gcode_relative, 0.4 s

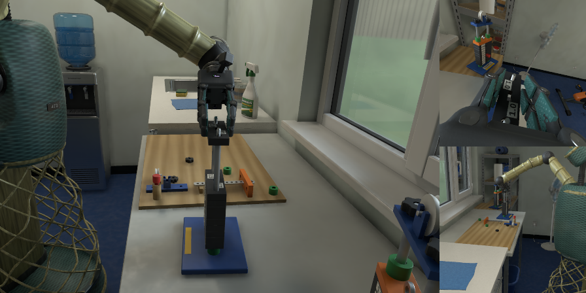R 902 -348 306, 29 -84 -45, -95 -32 -1, 40. Base. Camera 1065 -972 494, -23 91 -35, 97 26 4

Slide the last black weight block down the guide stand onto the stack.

G91 G1 X-0.1 Y0.1 Z-50.4 A0.0 B0.0 C0.0 S27.9
